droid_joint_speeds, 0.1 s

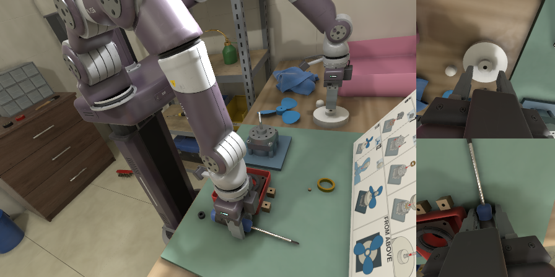R joints 16 51 26 92 0 10 -14, 419 -289 24, 0 0 -100, -2 -100 0, 39. L joints 1 60 20 58 0 42 -2, 569 198 74, 0 0 -100, -1 -100 0, 49. Torso joints 803. Base. Camera 584 -545 497, -49 66 -57, 87 43 -24

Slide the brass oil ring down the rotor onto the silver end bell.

[-0.01, -0.19, -0.02, 0.13, 0.01, 0.08, 0.01, 0.54, 0.00, 0.00, 0.00, 0.00, 0.00, -0.01, 0.00, 0.48, 0.002, 0.000, 0.000, 0.00]
